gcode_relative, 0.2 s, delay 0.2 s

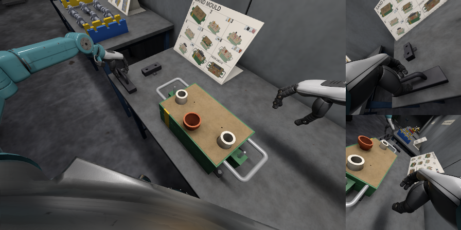R 440 -230 202, 0 1 -100, 71 71 0, 53, tips 15 13 125, 24 80 125, 6 81 125. L 580 438 66, 0 0 -100, -96 29 0, 29, tips 15 -24 124, 24 -69 125, 6 -69 125. Base. Camera 125 21 529, 52 17 -84, 30 -95 0

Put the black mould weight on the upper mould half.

T1 G91 G1 X0.0 Y0.0 Z0.0 A0.0 B0.0 C0.0 S53.4
T2 G91 G1 X0.1 Y0.0 Z-0.8 A0.0 B0.0 C0.0 S29.0
T2 M100 (thumb) -0.1 -1.1 0.0
T2 M100 (middle) 0.0 1.8 -0.2
